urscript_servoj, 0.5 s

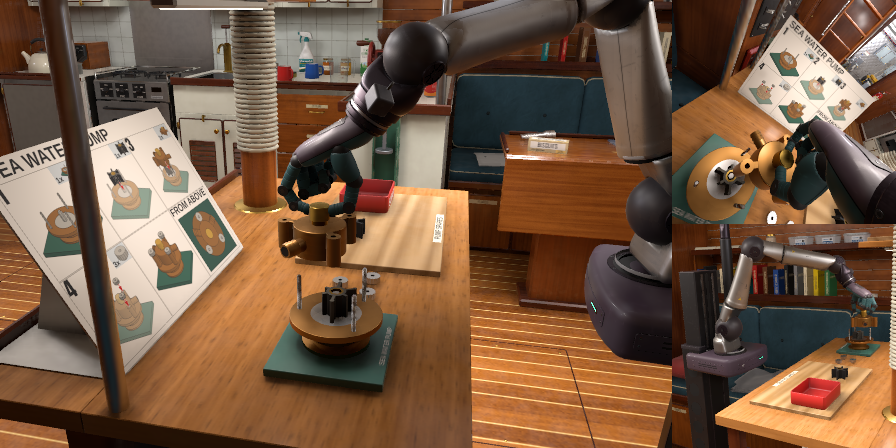R joints -11 23 34 83 -43 52 54, 551 291 173, -1 0 -100, 100 6 -1, 11, tips 19 30 108, 17 67 109, 6 45 63, -10 43 56, -22 42 51. Torso joints 579. Base. Camera 342 964 432, 25 -90 -36, -96 -27 1
servoj([-0.1851, 0.4059, 0.5897, 1.4459, -0.7479, 0.9161, 0.9491])
rq_move(226)
set_thumb([0.019, 0.030, 0.108])
set_index([0.017, 0.067, 0.109])
set_middle([0.006, 0.045, 0.063])
set_ring([-0.010, 0.043, 0.056])
set_little([-0.022, 0.042, 0.051])
set_torso([0.579])
set_base([0.000, 0.000, 0.0000])

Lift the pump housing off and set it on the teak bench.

servoj([0.0212, 0.4678, 0.5895, 1.3709, -0.6622, 0.8339, 0.6925])
rq_move(255)
set_thumb([0.021, 0.059, 0.087])
set_index([0.025, 0.034, 0.084])
set_ring([-0.011, 0.043, 0.056])
set_little([-0.021, 0.042, 0.051])
